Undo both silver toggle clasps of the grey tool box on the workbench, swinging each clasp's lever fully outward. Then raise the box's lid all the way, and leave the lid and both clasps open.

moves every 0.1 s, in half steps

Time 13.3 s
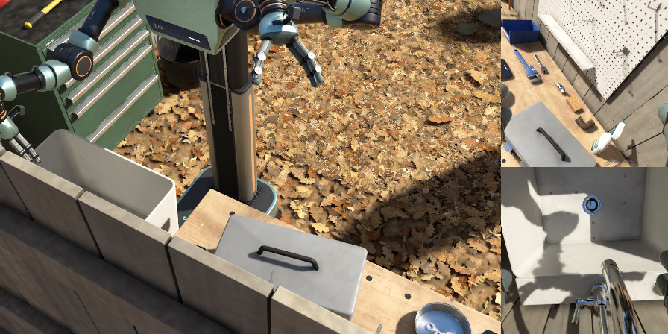C550 R324802515500600500587500451126t500425646i512574647m488574647e361770581 L521697475517545412411468466126t500575645i512426647m488426647e572711557

R499498504 L499498504
R499492504 L501492504e500492500
R499478504e500478498 L501478506e500480498
R499462504e500462498 L499462506e500464500
R499452504e500452498 L499452506e499446506
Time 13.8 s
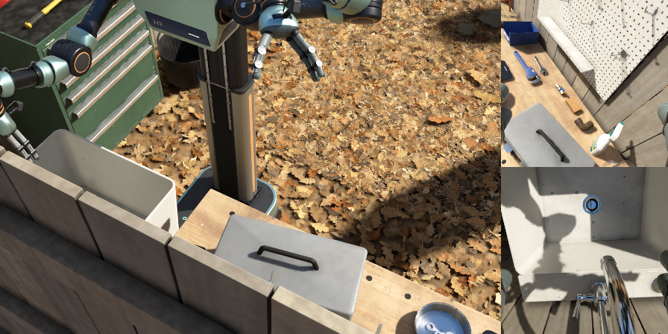C550 R324798515500600500587500451126t500425646i512574647m488574647e361766581 L521693475517545413411468466126t500575645i512426647m488426647e572707558

R501456504e500454500 L499456506e499456496
R499466504e500462500 L499464504e499468494
R500484502
R500496502
hold
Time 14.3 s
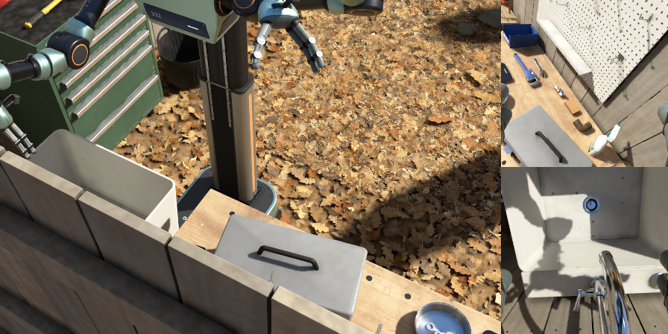C550 R324791515500600500587500451126t500425646i512574647m488574647e361759581 L520687475517546413411468466126t500575645i512426647m488426647e572700557

hold
hold
L477518501507506508500t500496500i500504500m500504500
L451544491513512517500t500488500i500512500m500512500
L429566486521514527500t500488500i500512500m500512500
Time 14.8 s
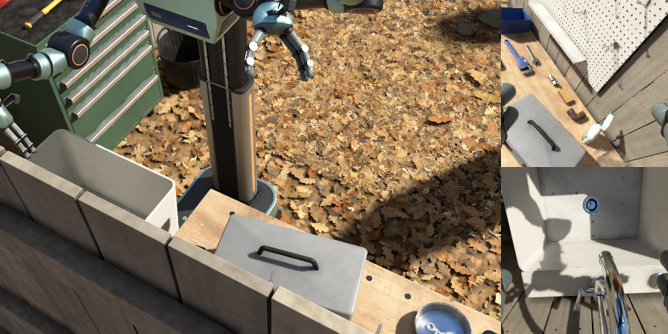C550 R324791515500600500587500451126t500425646i512574647m488574647e361759581 L514693473509552415413463469115t500567646i512435647m488435647e571699557

L419576488526514532500t500490500i500511500m500511500
L415578495529512535500t500493500i500511500m500511500
L413582503532510540500t500495500i500511500m500511500
L416582510536506543500t500495500i500511500m500511500
L415582516539502546500t500494500i500511500m500511500
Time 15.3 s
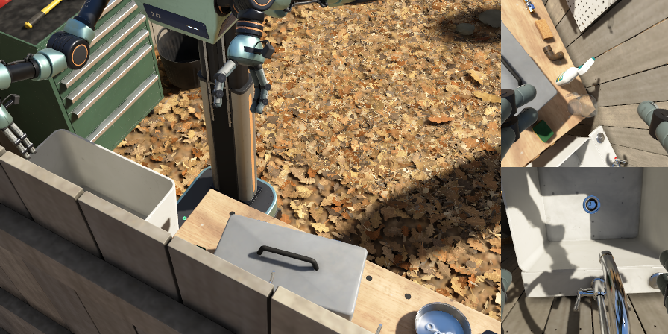C550 R324791515500600500587500451126t500425646i512574647m488574647e361759581 L492715472482572433426445462088t500556646i512451647m488451647e568692555

L416582518543498548500t500492500i500511500m500511500
L417578523544492551500t500491500i500504500m500504500
L419576525546484551500t500491500i500505500m500505500
L425568522546480549500t500491500i500504500m500504500
L428564521550474550500t500502500i500501500m500501500
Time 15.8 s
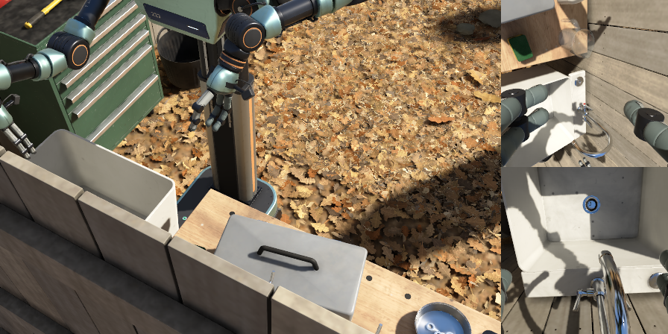C550 R324791515500600500587500451126t500425646i512574647m488574647e361759581 L470735477454579459459440431066t500543646i512461647m488461647e562686549

L434558518551468548500t500496499i500507499m500507499
L440558513551462546500t500497500i500501500m500501500
L445556508549458546500t500496500
L457552501546458541500t500496500i500501500m500501500
L470544497538462531500t500498500i500499500m500499500
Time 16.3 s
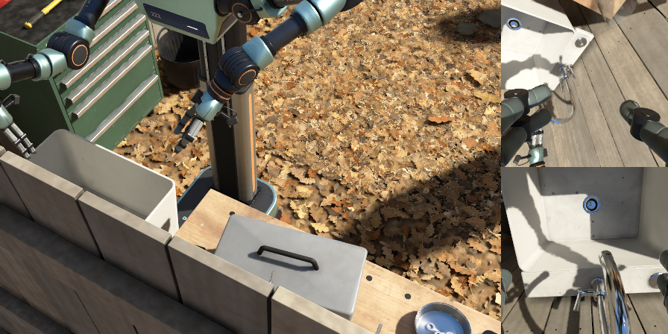C550 R324791515500600500587500451126t500425646i512574647m488574647e361759581 L456750478436572472508470405060t500540646i512463647m488463647e555683541

L480532496530468523500
L486524499523476517500
L494512501512486511500
hold
L503498507
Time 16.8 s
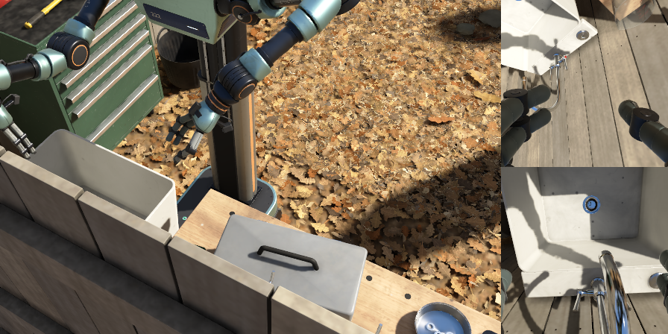C550 R324791515500600500587500451126t500425646i512574647m488574647e361759581 L453754477433568472525485404060t500539646i512462647m488462647e551683538

hold
hold
hold
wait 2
L501502506502498502500
L497506505506494510500
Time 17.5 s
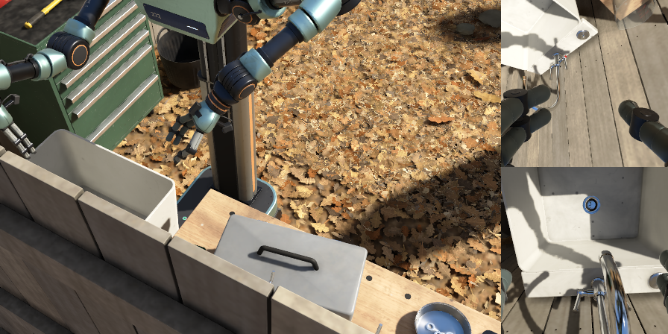C550 R324791515500600500587500451126t500425646i512574647m488574647e361759581 L453755477432568472525486404060t500539646i512462647m488462647e551683537

L493512505509490516500
L491516502513486523500
L492522500518480529500
L493526496521476533500
L497534495524470540500
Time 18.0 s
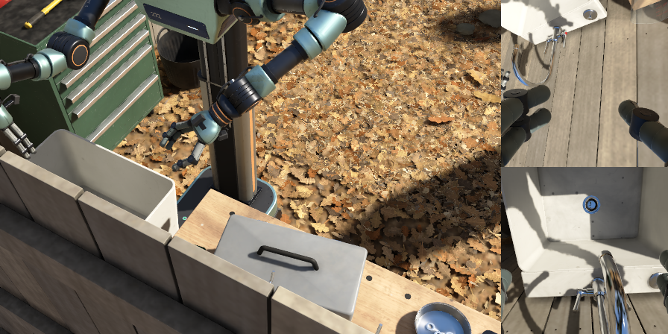C550 R324791515500600500587500451126t500425646i512574647m488574647e361759581 L450760475422554469542508409060t500539646i512462647m488462647e555693534

L506538491527462543500
L517544489531456544500
L530552486534452542500
L542562485536446541500
L556572486536442539500
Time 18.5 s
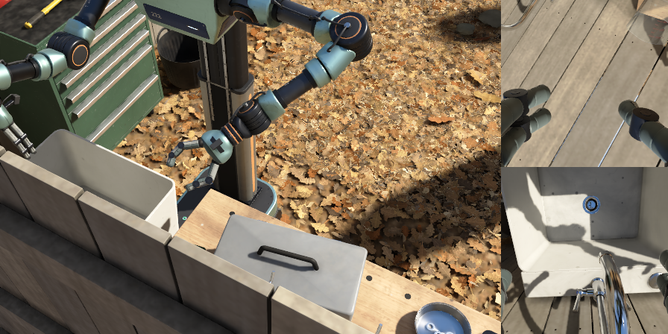C550 R324791515500600500587500451126t500425646i512574647m488574647e361759581 L456774470422535448563551441060t500539646i512462647m488462647e563716536

L570584491539436537500e527590537
L582592500540434533500e525584544
L592598510539434527500
L600602522538436523500
L600602537535438518500
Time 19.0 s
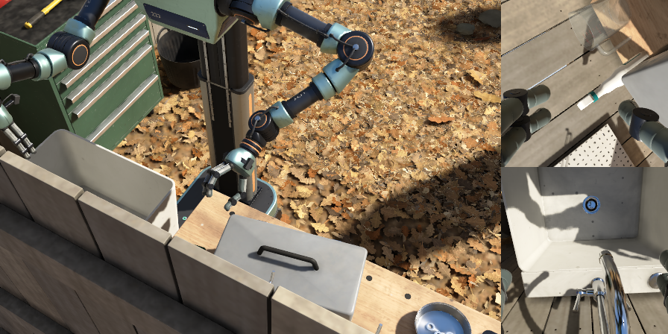C550 R324791515500600500587500451126t500425646i512574647m488574647e361759581 L476798469448539424563578496060t500539646i512462647m488462647e569738548

L598600546534440514500
L592594555533444509500
L583582559529452507500
L572570561526456504500
L561558557522464503500
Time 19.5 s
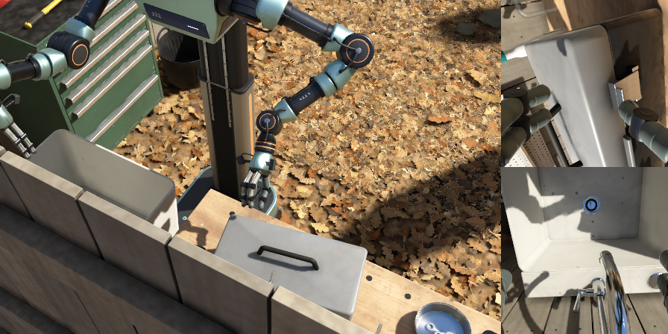C550 R324791515500600500587500451126t500425646i512574647m488574647e361759581 L501823484484558420544577547060t500539646i512462647m488462647e572751565

L547544547518472502500
L533530534513480499500
L520514521508488500500
L506502510
L501498504
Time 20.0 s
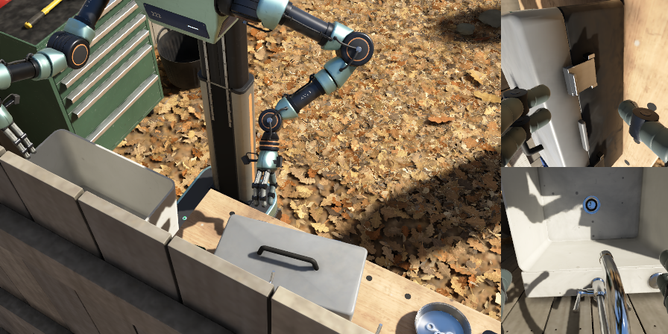C550 R324791515500600500587500451126t500425646i512574647m488574647e361759581 L508830490493565424537573558060t500539646i512462647m488462647e572753570

hold
hold
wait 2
L499494504
L499494506
hold
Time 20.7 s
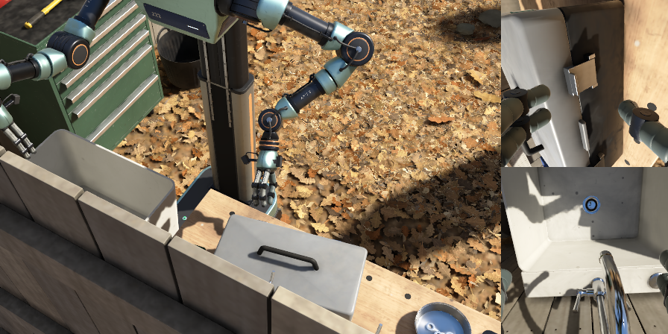C550 R324791515500600500587500451126t500425646i512574647m488574647e361759581 L508829490492565424537573558060t500539646i512462647m488462647e572752569

L501496504
hold
hold
L509514486
L519530469
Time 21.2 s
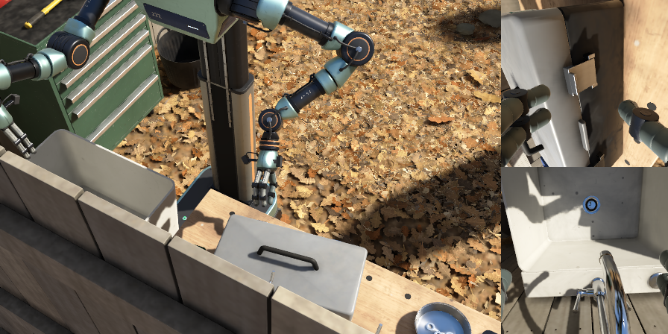C550 R324791515500600500587500451126t500425646i512574647m488574647e361759581 L508830489493565424537573558060t500539646i512462647m488462647e572753570

L525540461498500500500
L525538462
L516536475
L506532491
L500522508
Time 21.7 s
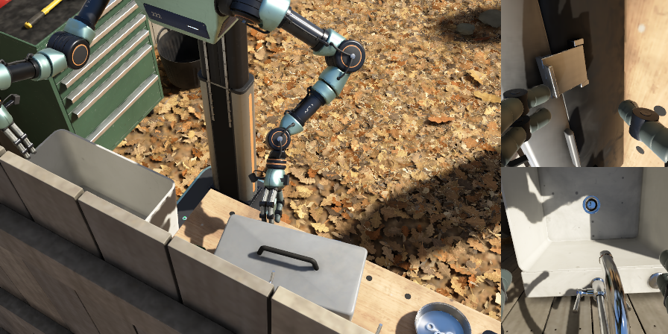C550 R324791515500600500587500451126t500425646i512574647m488574647e361759581 L513839481493564424537573558060t500539646i512462647m488462647e567766576

L502510517
L507510526i500504500
L512514529i500507500
L511522531i500509500
L512528529i500513500
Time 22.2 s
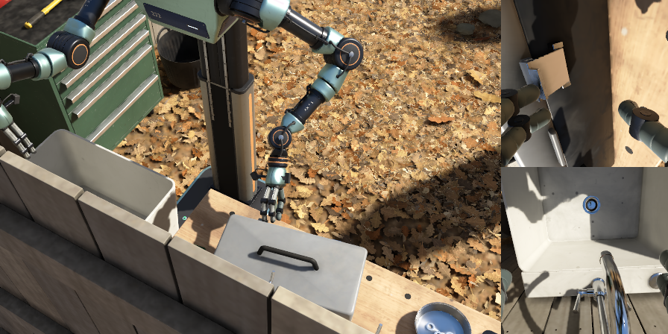C550 R324791515500600500587500451126t500425646i512574647m488574647e361759581 L514843486492563423537574557065t500539646i512453647m488462647e567766581

L508530526i500516500
L508524518i500520499
L508494510i500518499
L505462505i500510499
L492448482i500498501
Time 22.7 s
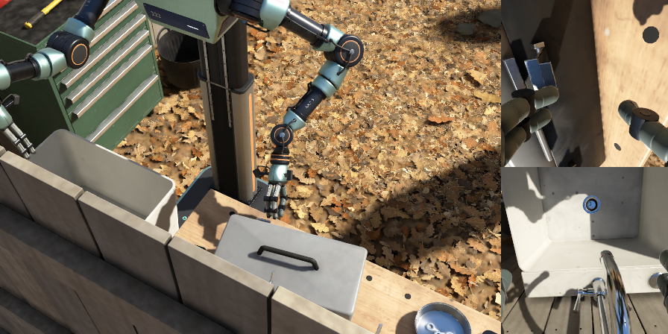C550 R324791515500600500587500451126t500425646i512574647m488574647e361759580 L516844491492564423537573557056t500539646i512471645m488462647e568764582

L483454455i500493501
L484482453i500492501
L490514471
L497536495i500497500
L501544513
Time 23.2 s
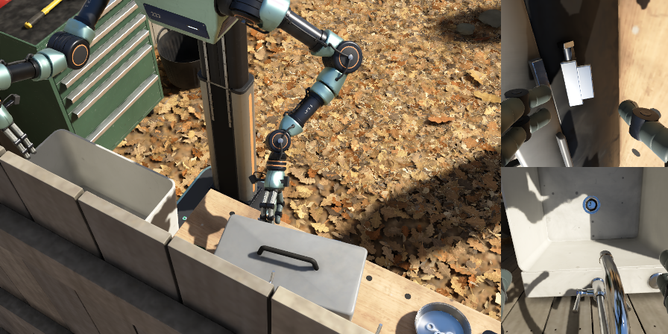C550 R324791515500600500587500451126t500425646i512574647m488574647e361759581 L513843482493564424537573558060t500539646i512463647m488462647e565769579

L507548526
L508546528
L507538524
L505528515i500504500
L504516509i500506500
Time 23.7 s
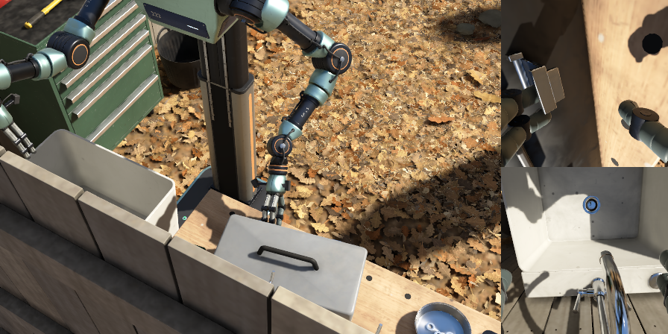C550 R324791515500600500587500451126t500425646i512574647m488574647e361759581 L514853487493564423537573557063t500539646i512457647m488462647e559776588

Li500508500
Li500509500
Li500511499
L503496503i500512499
L512470501i500513499
L527446498501500496500i500513499
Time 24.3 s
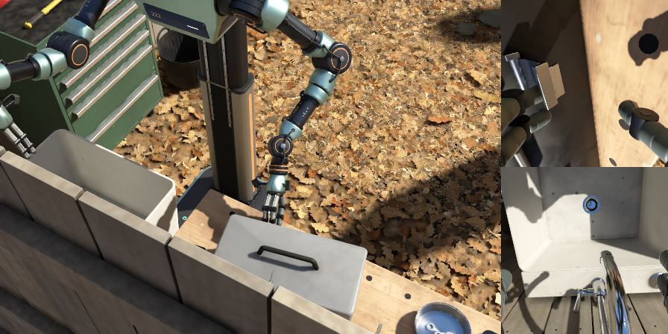C550 R324791515500600500587500451126t500425646i512574647m488574647e361759581 L515853487492564423537573557061t500539646i512461647m488462647e561774587

L552448489495502493500
L574468480489502487500i500499500
L588480474485502484500i500494501
L588482472485502484500
L586480472485502484500
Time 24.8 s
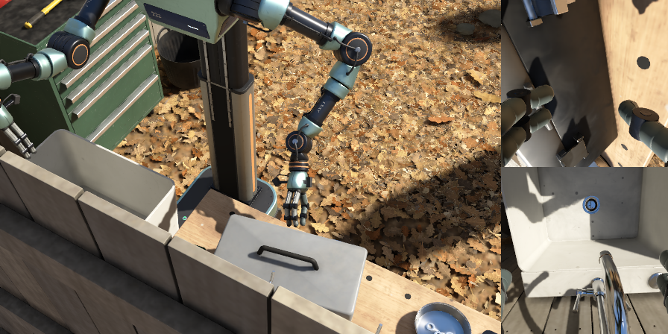C550 R324791515500600500587500451126t500425646i512574647m488574647e361759581 L534844482497558418546573550059t500539646i512464647m488462647e572755574

L586478472485502486500i500498500
L585474468485504486500
L582472461487504487500
L577470456488504489500
L569470458490504492500
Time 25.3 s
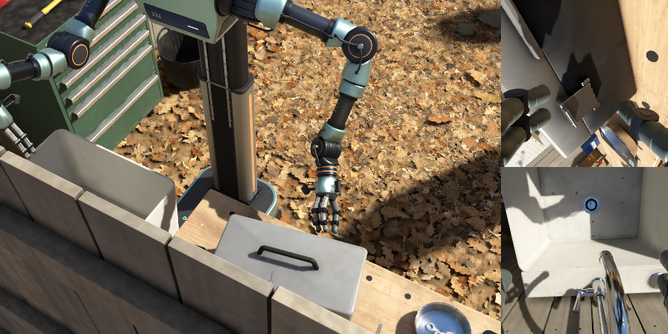C550 R324791515500600500587500451126t500425646i512574647m488574647e361759581 L555838472500548412556573540060t500539646i512462647m488462647e574744563

L545478473493502492500
L516488491
hold
hold
hold
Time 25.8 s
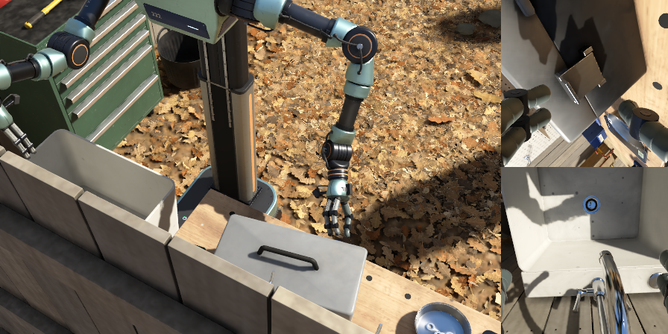C550 R324791515500600500587500451126t500425646i512574647m488574647e361759581 L561836468501546411558572537060t500539646i512462647m488462647e574741560

hold
L525504487498500502500
L545510473
L540522478
L514526493
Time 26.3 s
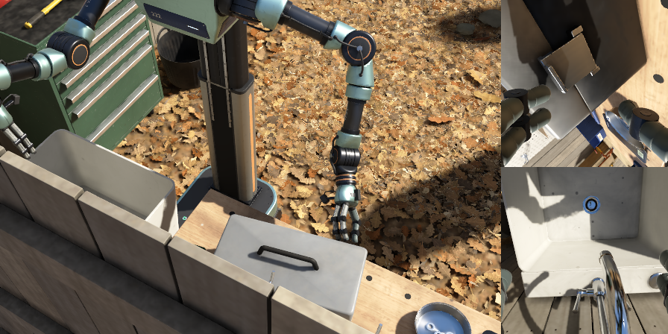C550 R324791515500600500587500451126t500425646i512574647m488574647e361759581 L567838463501545411558573537060t500539646i512462647m488462647e573749565

L503522507
L502512517
L505512526
L508516530i500506500
L507522532i500509500
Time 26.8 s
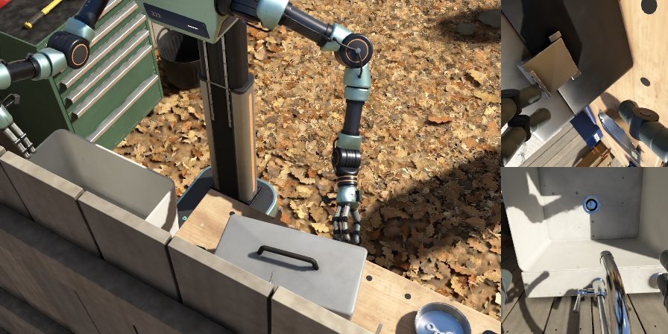C550 R324791515500600500587500451126t500425646i512574647m488574647e361759581 L569842467501544410557574536064t500539646i512454647m488462647e572754569

L508528530502502498500i500511500
L507530524i500514500
L505524515i500515500
L506492510i500513499
L505460507i500508499
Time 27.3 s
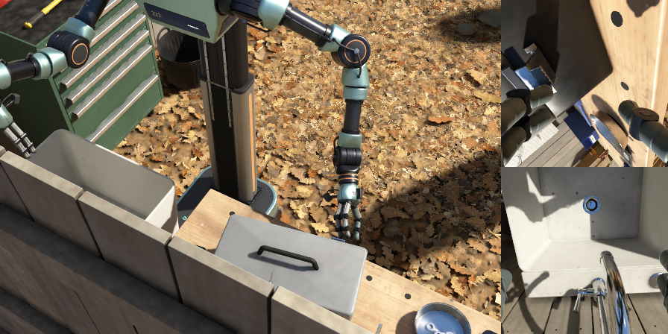C550 R324791515500600500587500451126t500425646i512574647m488574647e361759581 L570847473500545410558573536058t500539646i512467646m488462647e571757573

L494446482i500499500
L481454455i500494501
L482482451i500493501
L488514471
L498536498
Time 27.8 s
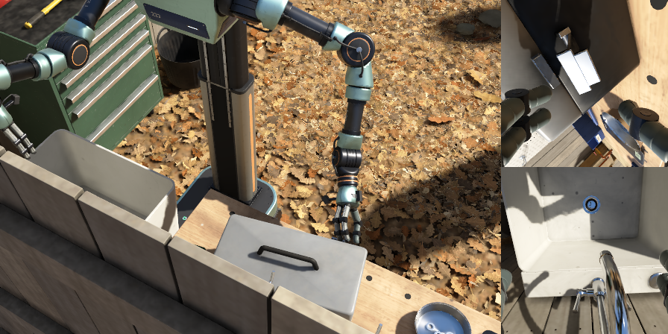C550 R324791515500600500587500451126t500425646i512574647m488574647e361759581 L568840465500545411558573537060t500539646i512463647m488462647e572752567

L503544513
L507550524
L506548528
L505538526
L502526517
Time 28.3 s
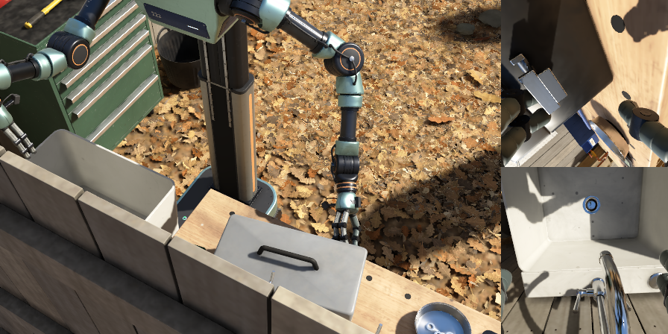C550 R324791515500600500587500451126t500425646i512574647m488574647e361759581 L569852468500545411558573537062t500539646i512458647m488462647e566766573

L502514509i500505500
Li500507499
Li500509499
Li500511499
L499496506t500506500i500506499m500494500
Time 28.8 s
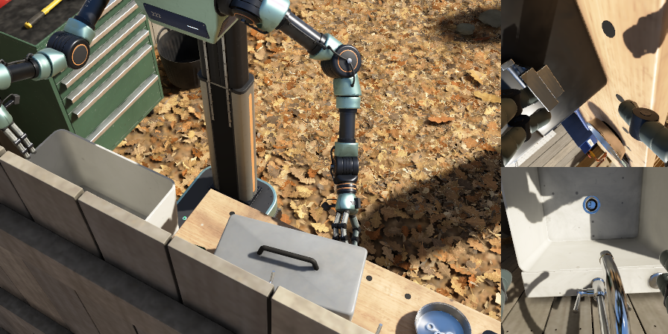C550 R324791515500600500587500451126t500425646i512574647m488574647e361759581 L569854469500545410557573536064t500540646i512456647m488462647e565768574

L494474509t500508500i500503500m500492500
L487448513
L471446518498494508500i500501500
L456466523498484520500i500497500
L448478523498476526500i500496500
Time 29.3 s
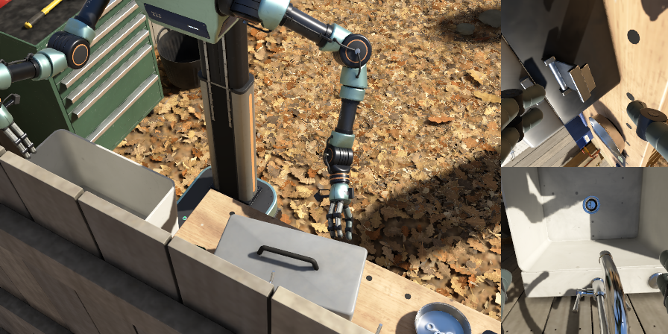C550 R324791515500600500587500451126t500425646i512574647m488574647e361759581 L563846473503544410548578540074t500547646i512457647m488454647e571757573

L442480522498474528500
L440478520496474526500
L442476520496472526500
L441470518496472526500
L440466513497472524500
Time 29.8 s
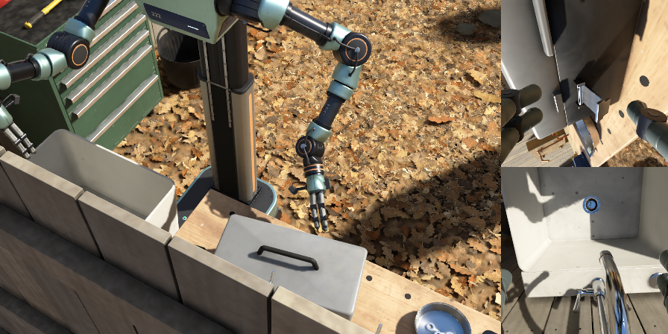C550 R324791515500600500587500451126t500425646i512574647m488574647e361759581 L548840477514544411518587546076t500547646i512455647m488454647e571757575

L438462505495470523500
L438462494495470523500
L437468478497472524500
L439478462499474524500
L452488465498480518500
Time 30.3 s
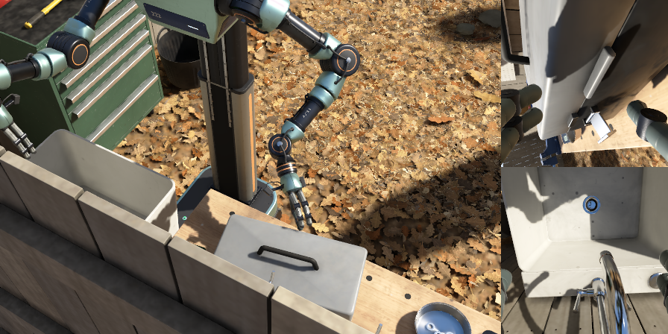C550 R324791515500600500587500451126t500425646i512574647m488574647e361759581 L532833471527546416488589545076t500547646i512455647m488454647e564770577

hold
L498498500500498502500
hold
hold
L493500486500502500500
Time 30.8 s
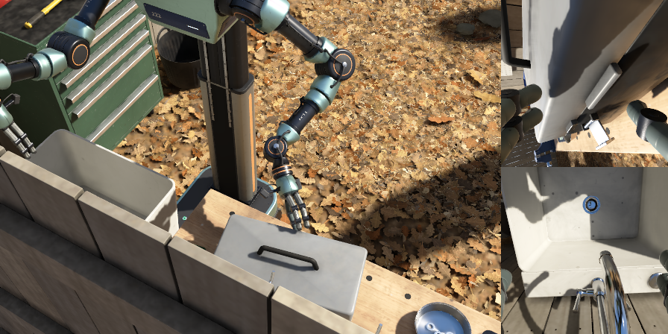C550 R324791515500600500587500451126t500425646i512574647m488574647e361759581 L532833470528547416485588544076t500547646i512455647m488454647e561774576

L487504468
L485502466500502500500
L491496477
L496490491
L500484500
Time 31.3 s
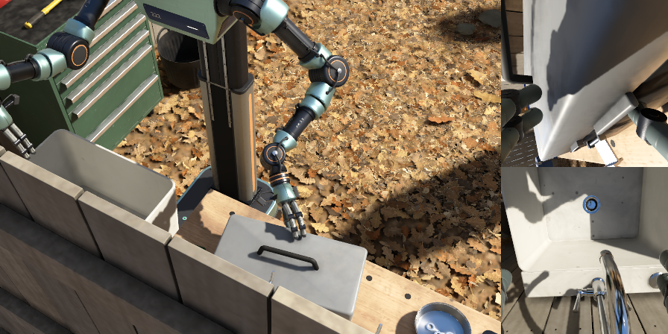C550 R324791515500600500587500451126t500425646i512574647m488574647e361759581 L529833463527547416486588545076t500547646i512455647m488454647e557778574

L502478502
L500472502i500501500
L498460500t500495500i500503500m500503500
L496448499t500489500i500506500m500506500
L495436495t500482498i500511499m500511499
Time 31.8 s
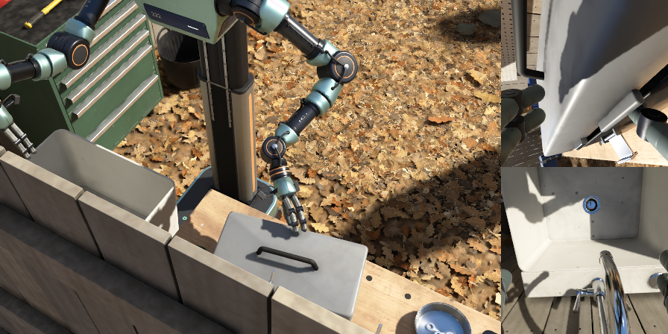C550 R324791515500600500587500451126t500425646i512574647m488574647e361759581 L529824463527547416486588545070t500545646i512459647m488458647e562771570

L496428491t500483498i500510499m500510499
L495428487t500501500i500497500m500498500
L493430484t500504501i500496501m500496501
L492432480504500501500t500505501
L490432473508500502500t500499500i500501500m500501500
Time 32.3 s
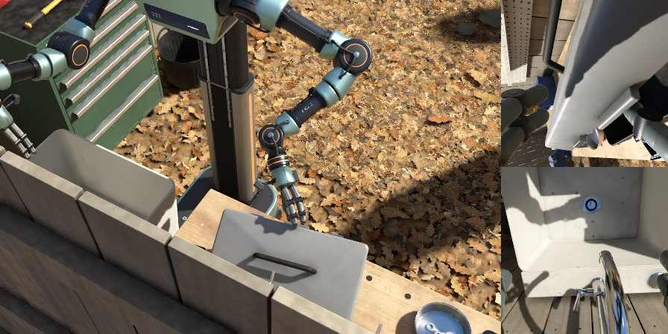C550 R324791515500600500587500451126t500425646i512574647m488574647e361759581 L527807458526548417485588546067t500544646i512460647m488460647e569750554

L489440469511500505500t500492499i500506499m500506499
L487446466513500505500t500484498i500511499m500511499
L487454466516498503500t500478496i500515498m500515498
L489458465515498505500t500482496i500512498m500512498
L489464465517500506500t500504501i500496501m500496501
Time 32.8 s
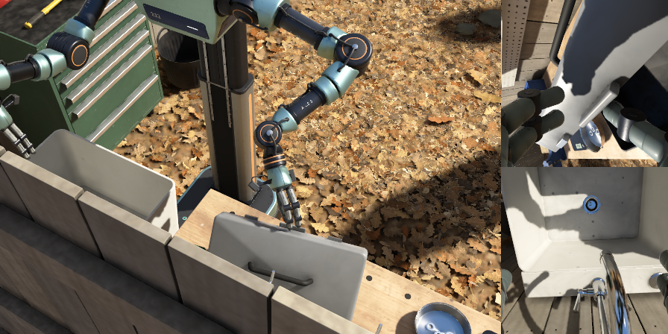C550 R324791515500600500587500451126t500425646i512574647m488574647e361759581 L524797449525559423481581556033t500525643i512475645m488475645e567739544

L491466465517500506500t500509503i500494502m500494502
L487474466517500506500t500510503
L487476464515502505500t500501501i500501500m500501500
L485482464515502505500t500494499i500504499m500504499
L487484466514500503500t500492498i500505499m500505499
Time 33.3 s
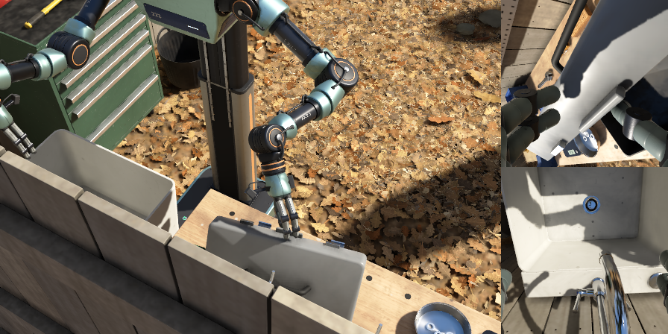C550 R324791515500600500587500451126t500425646i512574647m488574647e361759581 L521791438521572434478569569043t500531645i512472646m488471646e557757541

L487486466516500503500t500493498
L488486462516500503500t500494499i500504500m500504500
L485486456513500505500t500494499i500505499m500505499
L482488451509500504500t500494499i500505499m500505499
L480488444508500502500t500493499i500506499m500506499
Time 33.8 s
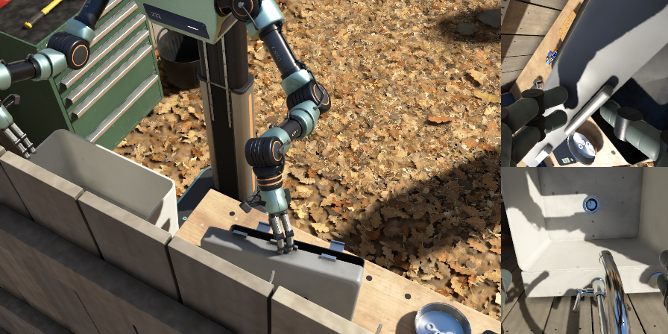C550 R324791515500600500587500451126t500425646i512574647m488574647e361759581 L517788426517581443475559577027t500522643i512478645m488478645e539767530

L477492438t500504502i500497502m500498502
L474496433i500496502m500496502
L474500435494498499500m500496501
L477504439492498498500m500498500
L482508445491500496500m500499500
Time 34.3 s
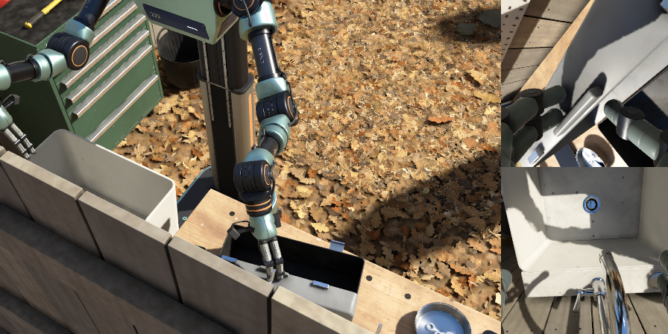C550 R324791515500600500587500451126t500425646i512574647m488574647e361759581 L511789408518580443475560576035t500526645i512475647m488473647e517765518

L486508454491500496500
L488510462490500498500t500502500i500498500m500499500
L492508474492498498500
L495508485t500504500i500496500m500499499
L498506491
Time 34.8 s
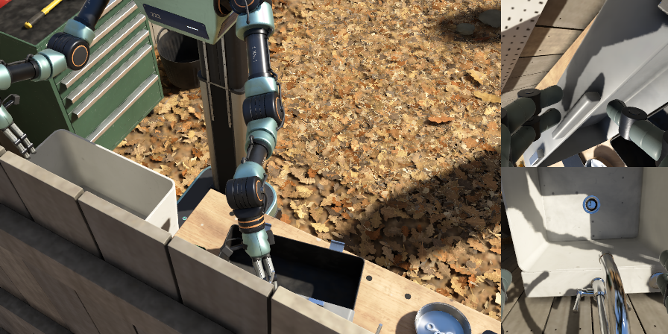C550 R324791515500600500587500451126t500425646i512574647m488574647e361760581 L508792399519577440477563574040t500529646i512472647m488471647e508760514

L499506494t500502500
L500502498498500500500
hold
hold
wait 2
L501496506
